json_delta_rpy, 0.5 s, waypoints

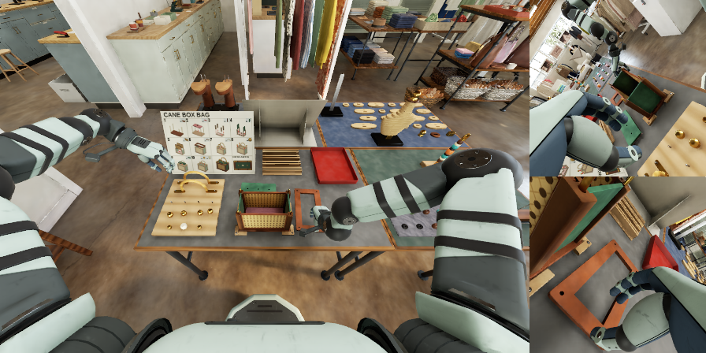R 425 -190 49, 0 -1 -100, 100 -6 0, 43, tips 13 12 104, 20 67 105, 5 67 105, -9 34 55. L 518 330 249, -2 -17 -98, 14 98 -17, 30, tips 12 -18 105, 20 -60 105, 5 -61 106, -8 -34 56. Base. Head 0 50. Camera 132 1 680, 64 0 -77, 0 -100 0

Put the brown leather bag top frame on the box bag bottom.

{"right": {"position": {"x": -1.5, "y": 3.4, "z": -31.4}, "grip": 0.45, "thumb": {"thumb_x": 0.0, "thumb_y": 4.6, "thumb_z": 0.0}, "index": {"index_x": 0.0, "index_y": -3.8, "index_z": 0.0}, "middle": {"middle_x": 0.0, "middle_y": -2.5, "middle_z": 0.0}, "ring": {"ring_x": 1.0, "ring_y": 0.0, "ring_z": 0.0}}, "left": {"position": {"x": -0.3, "y": -0.3, "z": 0.2}, "thumb": {"thumb_x": 0.1, "thumb_y": 0.1, "thumb_z": 0.0}, "index": {"index_x": 0.0, "index_y": 0.3, "index_z": 0.0}, "middle": {"middle_x": 0.0, "middle_y": -0.1, "middle_z": 0.0}, "ring": {"ring_x": 0.0, "ring_y": 0.0, "ring_z": 0.1}}, "base": {"forward": 0.2, "left": 0.0, "turn_left": 0.0}, "head": {"pan": 0.1, "tilt": 0.0}}
